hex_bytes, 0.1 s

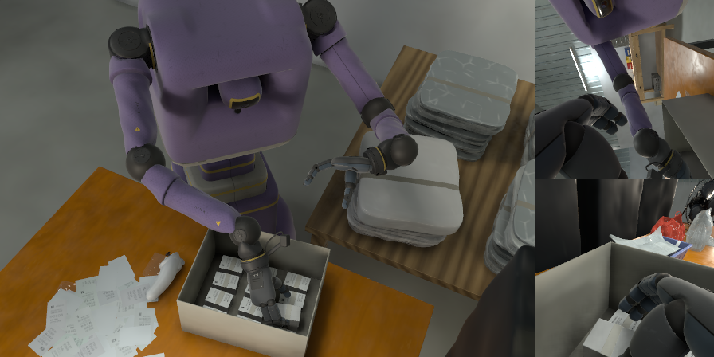R 76 1162 616, 54 84 -9, -16 0 -99, 59, tips 17 3 106, 26 78 106, 7 78 106. L 171 991 823, -51 46 -72, 86 29 -42, 83, tips 17 11 104, 26 -92 107, 7 -92 107. Camera 1244, 3 75 66, 100 -3 0

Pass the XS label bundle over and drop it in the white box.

8777F673D800800800342800800800800800800800800800800800800800800800000800800800800800800800800800
